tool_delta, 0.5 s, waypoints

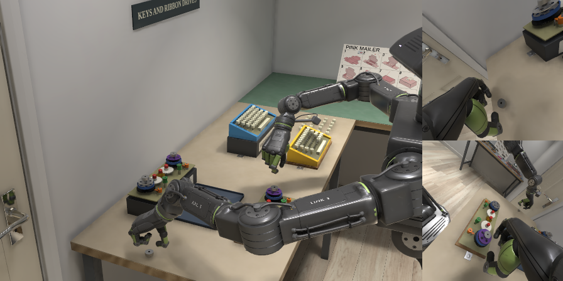R 226 751 1415, 0 100 0, -48 0 -88, 18, tips 16 24 107, 17 71 108, 6 44 74, -10 40 64, -22 39 58. L -170 825 1101, 1 100 1, 97 -1 -24, 21, tips 16 -21 106, 17 -72 108, 6 -43 74, -10 -40 66, -21 -39 59. Base. Camera 1687, 0 41 91, 100 0 0

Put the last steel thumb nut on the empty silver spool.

R498455480500500542501t500500500i500500500m500500500r500500501l500500500 L502491520501500500501t500500500i500500500m500500500r500500500l501500500 B500500500
